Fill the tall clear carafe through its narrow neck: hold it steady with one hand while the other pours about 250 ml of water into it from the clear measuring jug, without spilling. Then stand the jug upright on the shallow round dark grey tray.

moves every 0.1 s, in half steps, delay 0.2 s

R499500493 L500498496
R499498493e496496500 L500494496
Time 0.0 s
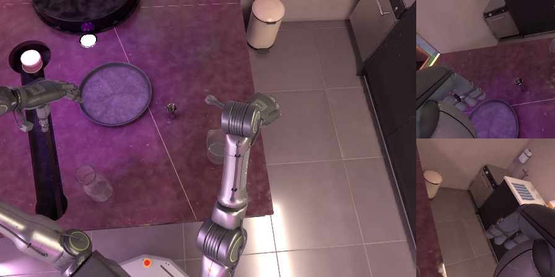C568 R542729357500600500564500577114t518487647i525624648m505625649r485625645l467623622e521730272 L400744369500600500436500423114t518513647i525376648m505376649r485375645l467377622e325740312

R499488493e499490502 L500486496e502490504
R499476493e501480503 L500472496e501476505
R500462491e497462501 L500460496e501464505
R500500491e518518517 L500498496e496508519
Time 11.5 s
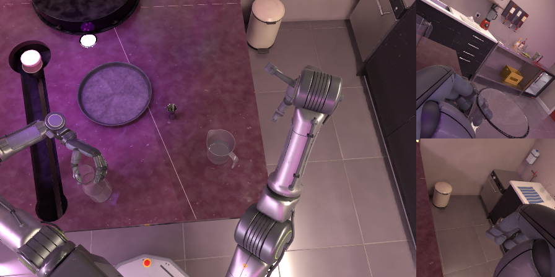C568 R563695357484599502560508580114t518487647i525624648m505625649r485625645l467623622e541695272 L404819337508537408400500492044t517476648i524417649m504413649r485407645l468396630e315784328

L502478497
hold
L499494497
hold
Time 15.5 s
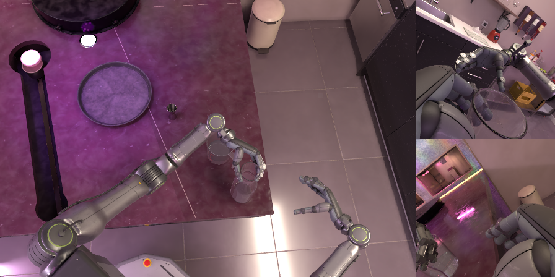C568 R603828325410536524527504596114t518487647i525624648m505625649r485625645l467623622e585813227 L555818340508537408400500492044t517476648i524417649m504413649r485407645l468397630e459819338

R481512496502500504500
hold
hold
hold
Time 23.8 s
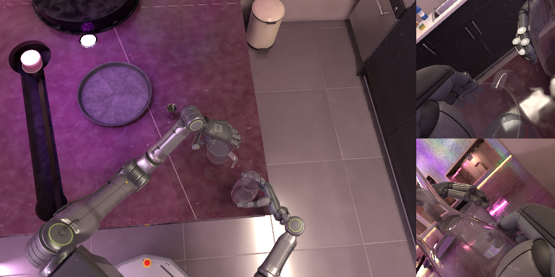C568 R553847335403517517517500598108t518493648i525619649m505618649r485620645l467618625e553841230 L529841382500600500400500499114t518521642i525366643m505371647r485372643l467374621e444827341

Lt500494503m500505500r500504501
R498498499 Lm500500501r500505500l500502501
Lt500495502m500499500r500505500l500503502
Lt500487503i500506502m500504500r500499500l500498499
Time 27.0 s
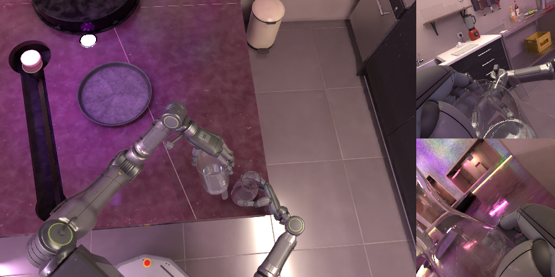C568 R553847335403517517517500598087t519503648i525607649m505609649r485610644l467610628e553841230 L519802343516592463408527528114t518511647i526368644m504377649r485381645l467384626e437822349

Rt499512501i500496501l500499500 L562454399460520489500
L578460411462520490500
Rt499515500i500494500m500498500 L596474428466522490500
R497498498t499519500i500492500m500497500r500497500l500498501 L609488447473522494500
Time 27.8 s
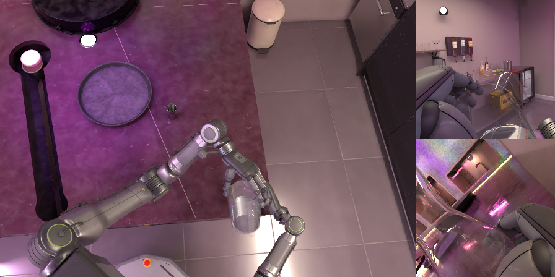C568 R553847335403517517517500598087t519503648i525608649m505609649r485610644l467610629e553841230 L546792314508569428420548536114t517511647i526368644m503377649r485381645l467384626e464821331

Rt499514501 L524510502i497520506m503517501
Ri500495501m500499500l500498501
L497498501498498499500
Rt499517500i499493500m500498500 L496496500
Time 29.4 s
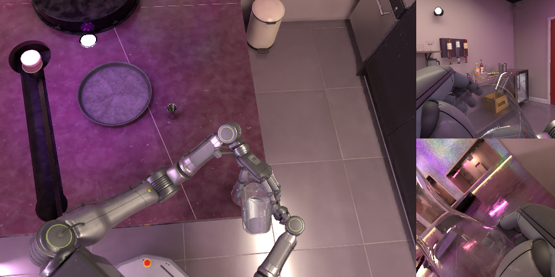C568 R553847335403518517517500598087t519503648i525607649m505608649r485610645l467610629e553841230 L556796315506568427422549539114t517513647i525368644m503377649r485381645l467384626e471815329

L502492508485500498500
Rt498517500i500494500 L498488515479500497500i496520506m504517501
Rt499520500i499491500m500497500l500498501 L495486520472500496500
Rt499521499 L494484519470500497500
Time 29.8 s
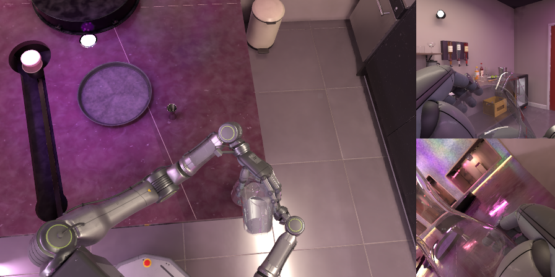C568 R553847335403517517517500598088t518503648i525608650m505609649r485610645l467610629e553841230 L556795315506565424422551537114t517513647i525368644m503378649r485381645l467384626e471815330

Rt499520500r501497500 L496486516469500498500
Rt498517500i500493500l500501500 L495486513470500499500
Rt498515501i500494501m500498500 L497490510473500499500
Rt498513501i500495501l500499500 L496490507480500498500
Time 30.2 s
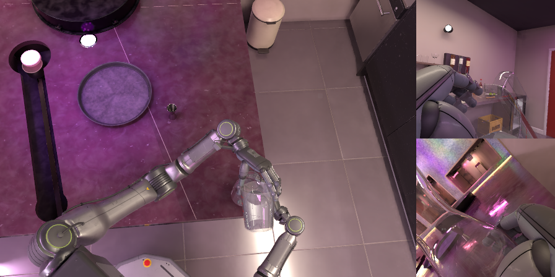C568 R553847335403517517518500598087t518504648i525608649m505609649r485610645l467610629e553841230 L556793318507551414423557528114t517513647i524368644m504378650r485381645l467384626e469815331

Rt498512501i500496501m500499500r500498500 L495492504485500498500
Rt498514500i500495500
Rt499519500i500493500m500498499r500497500l500499501 L495496501494500499500
Rt499522500i500492501m500497500 L496494500494500499500
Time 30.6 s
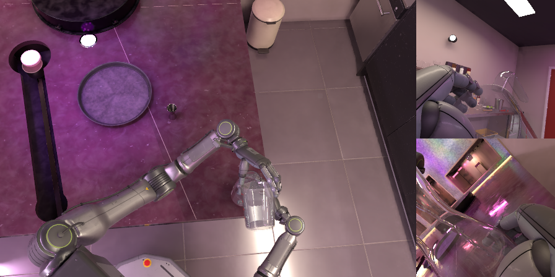C568 R553847335403517517518500598088t518502648i525608650m505609650r486610645l468610629e553841230 L556791320508539408423561520114t517513647i524368644m504378650r485381645l467384626e468816331

Rt499520500i500493501 L497494501
Rt499517500m500498500l500498501 L497494501494500499500
Rt498516500i499493500
L496496500496500500500
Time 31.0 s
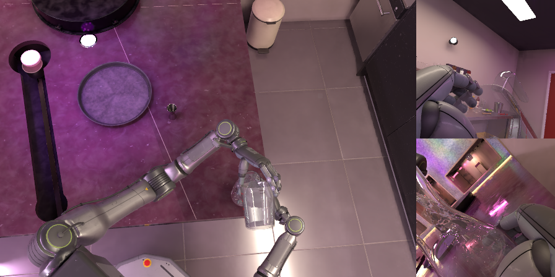C568 R553847335403517517518500598087t518503648i525608650m505609649r486610645l468610628e553841230 L556791320508536407424562518114t517513647i524368644m504378650r485381645l467384626e468817331

Rt499515500i500494500l500501500 L496496500496500500500
L496496502494500499500
Rt499513501i500495501m500499500l499500500
Rt499512501i500496501 L496494502496500500500
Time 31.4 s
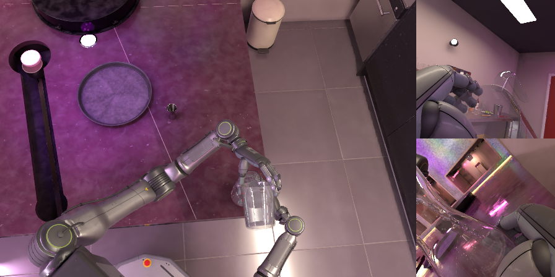C568 R553847335403517517518500598087t518503648i525607649m505609649r486610645l467610628e553841230 L556791320508535407424562517114t517513647i524368644m504378650r485381645l467384626e468817331

Rt499511501i500497501r500498500 L496494500496500500500
Rt499513500i500495500l500499500 L496496500496500500500
Rt499518500i499493500m500498500r500497500 L496496500494500499500
Rt499520500i499492500m500497500 L497496501
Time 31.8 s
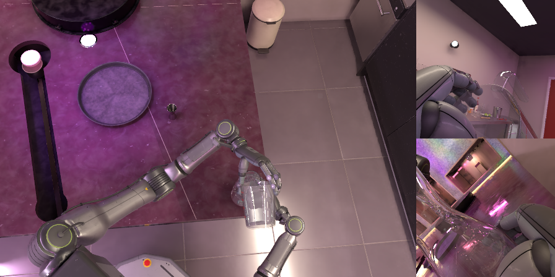C568 R553847335403517517518500598088t518502648i525608650m505609649r486610645l467610628e553841230 L556790320508532406424563515114t517513647i524368644m504378650r485381645l467384626e468817331

Rt499518501i500494501m500498500l500499501 L497496501494500499500
Rt499516501 L496496500
Rt499515501i500495501m500499500 L496496500496500500500
Rt499515500l500498501 L495496501496500500500
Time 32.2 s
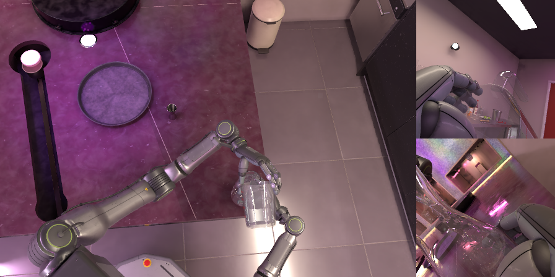C568 R553847335403517517517500598087t518503648i525608649m505608649r485610644l467610629e553841230 L556790321508530405424564513114t517513647i524368644m504378650r485381645l467384626e468817331

Rt499518500i500492500m500497500 L496496502494500499500
Rt499520500i500491500r500496501
Rl500501500 L497494501494500499500
Rt499518500i499493501 L496494500
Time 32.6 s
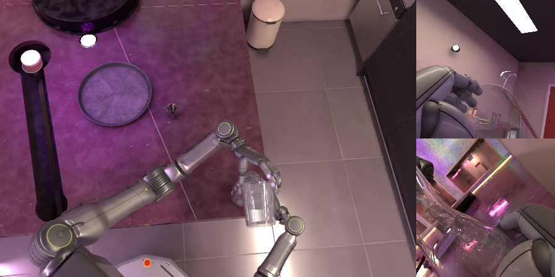C568 R553847335403517517517500598087t518503648i525608649m505609649r485610644l467610629e553841230 L556790321508527404424564512114t517513647i524368644m504378650r485381645l467384626e467818331

Rt499516500i499494500r500498500l500499500 L495496501494500499500
Rm500498500
Rt499515500i500494500 L496496502496500500500
Rt499514501i500496501m500499500 L497496501496500500500
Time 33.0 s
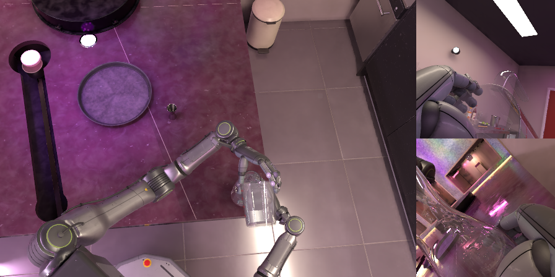C568 R553847335403517517518500598087t518503648i525607649m505609649r485610645l467610628e553841230 L556789321508525403424565510114t517513647i524368644m504378650r485381645l467384626e467818331

Rt498513501i500497501 L497494501494500499500
Rt498512501 L496496500494500499500
Rt498514500i500495500 L496496500494500499500t502465505i497519505
Rt499519500i500493500m500498500l499499501 L497496501494500499500
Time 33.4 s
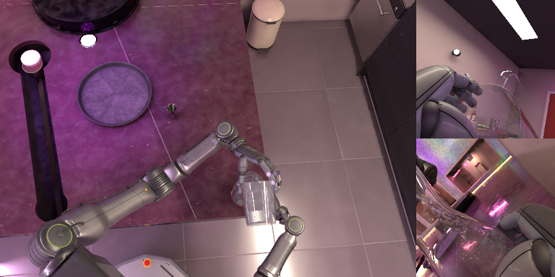C568 R553847335403518517518499598088t518502648i525608650m505609649r485610645l467610629e553841230 L556789322508522403425565509114t517513647i524368644m504378650r485381645l467384626e467818331

Rt499521500i500493500r500498500 L497496501
Rt499519500 L496496502496500500500
Rt499516501i500494501l500498501 L495496501494500499500
Rt499514501i500495501 L496496502493500501500
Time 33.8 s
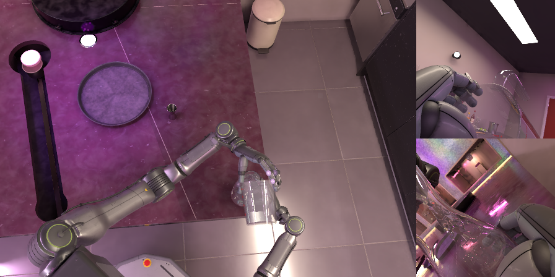C568 R553847335403517517518500598087t518503648i525608649m505609649r485610645l467610629e553841230 L556789322508520402425566507114t518512647i524368644m504377650r485381645l467384626e467818331

Rt499512501m500499500 L497496498497500501500
Rt499514500l501500500 L497498494506500501500
Rt499519500i499493500m500498500 L497500489516500500500
Rt499520500i499492501m500497500r500497500 L497502485525500500500
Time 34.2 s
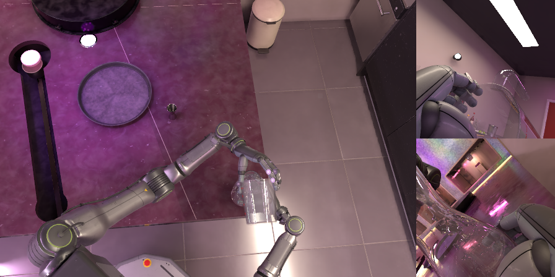C568 R553847335403517517517500598088t518503648i525608650m505609649r485610645l467610629e553841230 L556789323508517402425565505114t518512647i524368644m504377650r485381645l467384626e467819331

Ri500492500l499500500 L498504483533500503500
Rt499517500 L497506480539500504500
Ri500493500 L498508478542500503500t500466505m503518500
Rt499516500m500498499l500499500 L498510478543500501500
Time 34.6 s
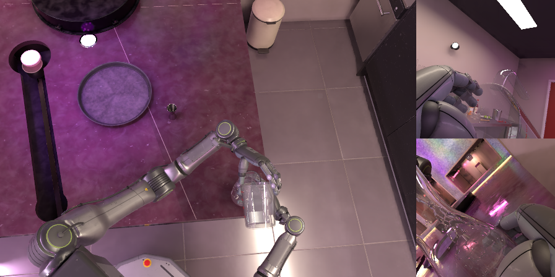C568 R553847335403517517518500598087t518503648i525608649m505609649r485610645l467611628e553841230 L556790320508534406424563516114t518512647i524368644m504377650r485381645l467384626e468817331

Rt499515501i500495501m500499500 L498508483536500502500
Rt499513501i500496501 L497504489
Rt499512500
Rt499515500i500495500l500499500
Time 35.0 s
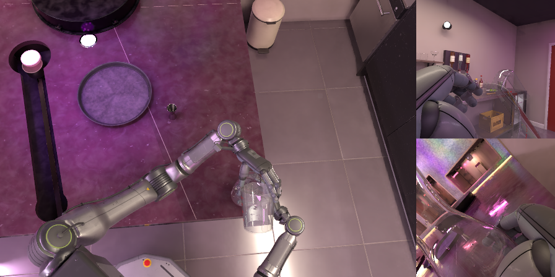C568 R553847335403517517517500598088t518503648i525608649m505609649r485610645l467610628e553841230 L556794317507556417422555531114t518513647i524368644m505377650r485381645l467384626e470815331

Rt499519500i499493500m500498500
hold
Rt499517501i500495501
Rt499515501
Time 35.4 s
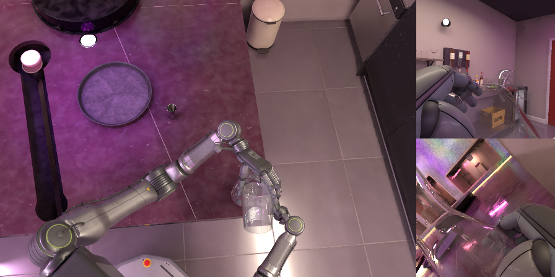C568 R553847336403517517518500598087t518503648i525607649m505608649r485609645l467610629e553841230 L556794317507557418422555531114t518513647i524368644m505377650r485381645l467384626e470815331

Rt498514501i500496501m500499500
Rt498516500i500495500 Lt499466505i498518506
Rt499519500i500493500m500498500
Rt499520500
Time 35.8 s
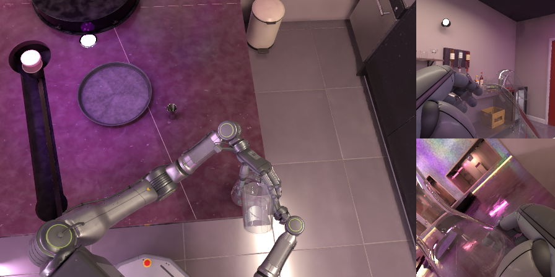C568 R553847336403517517517499598088t519502648i525608650m505608649r485609645l467610629e553841230 L556794317507557418422555531114t518513647i524368644m505377650r485381645l467384626e470815331

Rt499519500
Rt498517500i499494500
Rt498515500i500495500
Rt499507500i500498500m500499500r500499500 L486490501500504500500
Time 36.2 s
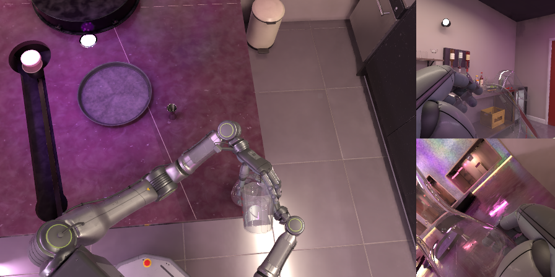C568 R553847335403517517517499598087t519503648i525607649m505608649r485610645l467610629e553841230 L556794317507557418422555531114t517512647i525367644m505377650r485381645l467384626e470815331

Rt500500501i501500500m500501500r500501500l500501500 L473480503500508500500
Rt500499500i500501500 L450466506503514499500
Ri500501500r500501500 L430458513503518499500
Ri500501500m500502500r500501500l500502499 L412456526507520499500
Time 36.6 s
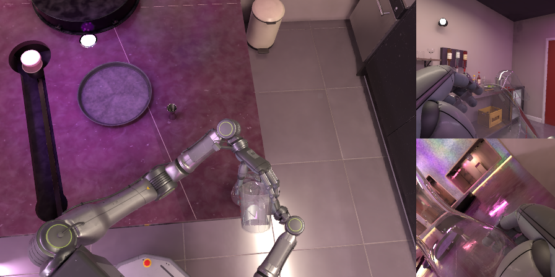C568 R553847336403518517518500598090t519501648i525608649m505609649r485610645l468610629e553841230 L553792318504557418423554534114t517512647i525367644m505377650r485381645l467384626e470815332

Rt500499500i500502500m500503500r500502500l500503499 L398462541512518500500
Rt500495500i500507500m500506500r500506500l500506497 L393474554516512500500t501467505i497520506m502518501
Rt499490500i500510500m500508500r500509500 L392488565521504500500
Rt499490500i499507501m500510500r500509500l499510495 L396502574523498499500
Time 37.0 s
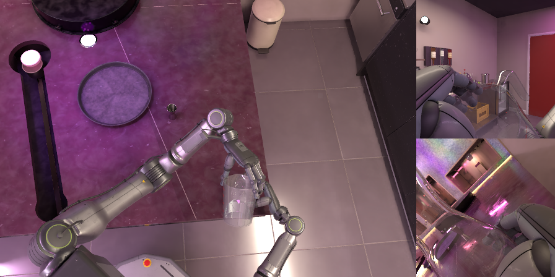C568 R553847335403517517517500598093t519500648i525610649m505611649r485612645l468611628e553841230 L538786323496562422428552545114t517512647i525367644m505377650r485381645l467384626e465812339

R499496497t500492499i500509499m500509500r500508500l498511495 L400510579526492499500
R512492495t500496499r500506500 L404518584528486500500
R530486492i500504499 L406520585527482501500
R555476488 L409522584529478502500
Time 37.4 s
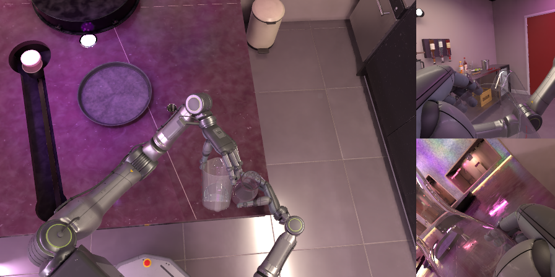C568 R553847335403517517517500598114t518489647i525620649m505622650r485622645l468618625e553841230 L522787335498572430427546550114t517512647i525367644m504377650r485381645l467384626e451811350

R576466483 L411522583529476502500
R591458481501500498500 L413522584528472504500
R596456476500502496500 L413524584527472506500t502467505
R595450474500504491500 L413524584527470506500
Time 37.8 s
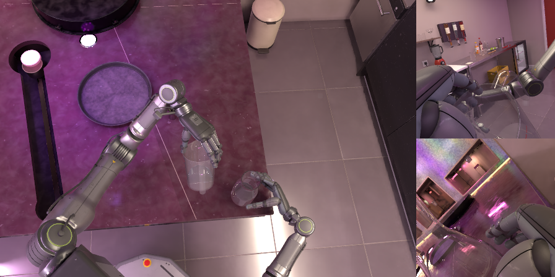C568 R563843334403517517517500598114t518487647i525624648m505624650r485626645l466623622e560837230 L504792353507584447419536547114t517512647i525367644m504377650r485381645l467384626e432811359

R592446472502506485500 L413524584527470506500
R590442471503506483500 L413524584526468508500
R588440472503506483500 L413524584525468509500
R578448473501506487500 L416524583522466510500
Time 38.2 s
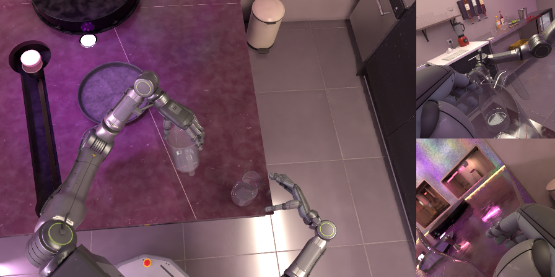C568 R581834330405523520520498598114t518487647i525624648m505624650r485626645l466623622e572828229 L489797370512592463410526535114t518512647i524367644m505377650r485381645l467384626e409808365

R561456477501504489500 L416524583521466512500
R537474484 L416524583519466511500
R517484491 L416526583519468511500
L415526585516468512500
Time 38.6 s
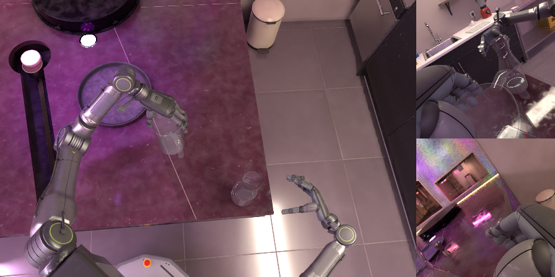C568 R593827326407530523523496597114t518487647i525624648m505624650r485626645l466623622e581819226 L475802384512597477404517520114t518512647i524367644m505377650r485381645l467384626e389804366

L418526584515468511500t499467505i498520506
L418526584512466511500
L418528584512468511500
L418528584510468510500
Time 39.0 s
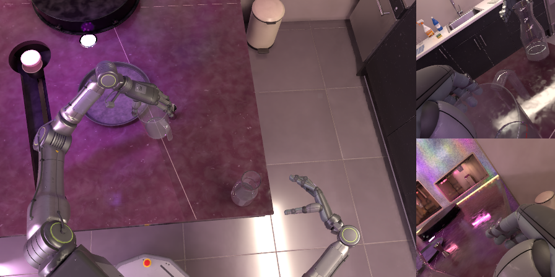C568 R596825325408531523523495597114t518487647i525624648m505624650r485626645l466623622e582818226 L458808403509599490400508499114t518512647i524367644m505377650r485381645l467384626e373799365

R500500496 L418530584510468510500
L418532584508468509500
L418532584507470508500
L418534584504470505500
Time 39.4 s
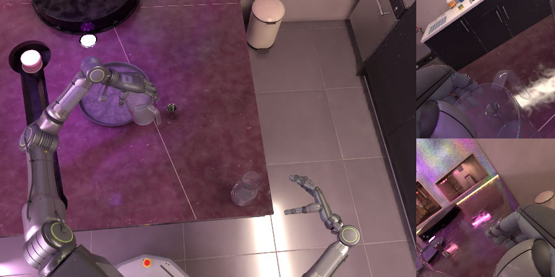C568 R596825325408531523523495597114t518487647i525624648m505624650r485626645l466623622e582818226 L443814419503600497402503479114t518513647i524367644m505377650r485381645l467384626e363795363

L418536584502470504500
L419538583503470502500
L419540583503470502500t498467505i499519506
L423542578502472501500
